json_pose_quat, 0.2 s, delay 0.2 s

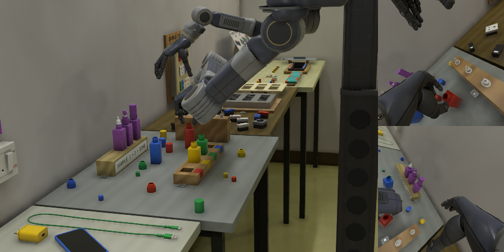R 542 -220 244, 0 0 -100, 88 48 0, 96, tips 15 -12 123, 21 106 124, 4 106 125, -13 107 122, -28 104 102. L 459 -108 101, 0 0 -100, -98 17 0, 17, tips 15 -24 124, 15 -70 126, 7 -44 74, -10 -41 66, -22 -39 60. Base. Camera -116 1641 576, 30 -92 -26, -95 -30 -4
{"right": {"position": [0.542, -0.220, 0.244], "rotation": [0.001, 0.511, 0.860, 0.002], "gripper": 0.096, "thumb": [0.015, -0.012, 0.123], "index": [0.021, 0.106, 0.124], "middle": [0.004, 0.106, 0.125], "ring": [-0.013, 0.107, 0.122], "little": [-0.028, 0.104, 0.102]}, "left": {"position": [0.459, -0.108, 0.101], "rotation": [0.002, 0.643, -0.766, 0.000], "gripper": 0.017, "thumb": [0.015, -0.024, 0.124], "index": [0.015, -0.070, 0.126], "middle": [0.007, -0.044, 0.074], "ring": [-0.010, -0.041, 0.066], "little": [-0.022, -0.039, 0.060]}, "base": [0.000, 0.000, 0.000]}

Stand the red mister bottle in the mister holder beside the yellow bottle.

{"left": {"position": [0.459, -0.109, 0.089], "rotation": [0.001, 0.643, -0.766, 0.000], "index": [0.014, -0.069, 0.126], "middle": [0.006, -0.043, 0.074], "little": [-0.021, -0.039, 0.060]}}
